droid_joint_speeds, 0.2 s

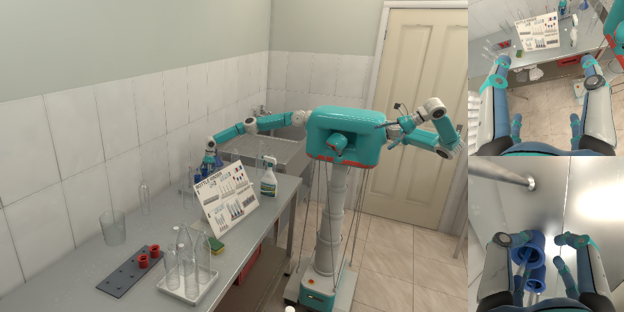R joints 14 77 -37 33 102 -61 -95, 249 -820 78, 5 -8 -100, 70 71 -3, 48, tips 0 -36 123, 26 0 121, 0 25 121, -37 0 123. L joints 73 62 -21 88 -60 96 -92, 456 227 577, 7 -74 -67, -86 -39 34, 126, tips 0 73 123, 73 0 123, 0 -73 123, -73 0 123. Torso joints 609. Base. Camera 1962 256 1041, -82 -42 -39, -46 89 1

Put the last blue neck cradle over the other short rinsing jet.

[0.11, -0.14, -0.02, -0.23, -0.05, 0.00, -0.12, 0.59, 0.000, -0.009, 0.006, 0.012, 0.000, 0.003, 0.000, 0.018, 0.007, -0.016, 0.000, 0.006, 0.00, 0.00, 0.00, 0.00, 0.00, 0.00, 0.00, 0.00, 0.000, 0.000, 0.000, 0.000, 0.000, 0.000, 0.000, 0.000, 0.000, 0.000, 0.000, 0.000, 0.000, 0.000, 0.000, 0.00]
